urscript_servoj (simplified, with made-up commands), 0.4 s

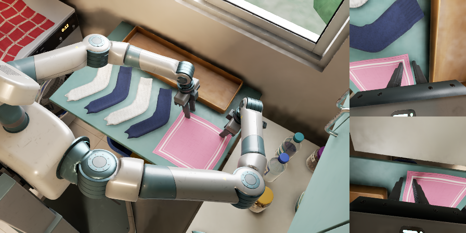R joints 72 63 -87 87 -86 73 -68, 592 -450 875, -1 21 -98, -100 1 2, 33. L joints 76 -16 -94 55 83 -71 161, 590 -276 875, -1 -21 -98, 100 -1 -1, 33. Torso joints 762. Base. Camera -98 -544 2205, 42 21 -88, 53 -85 5
right: servoj([1.2577, 1.1057, -1.5129, 1.5192, -1.4953, 1.2709, -1.1891])
right: rq_move(189)
left: servoj([1.3297, -0.2832, -1.6348, 0.9650, 1.4541, -1.2452, 2.8165])
left: rq_move(190)
set_torso([0.762])
set_base([0.000, 0.000, 0.0000])

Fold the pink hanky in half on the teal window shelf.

right: servoj([1.2494, 1.0985, -1.5152, 1.5048, -1.4954, 1.2640, -1.1974])
right: rq_move(205)
left: servoj([1.3216, -0.2861, -1.6355, 0.9512, 1.4530, -1.2413, 2.8067])
left: rq_move(206)
set_torso([0.760])
set_base([0.000, 0.000, 0.0003])
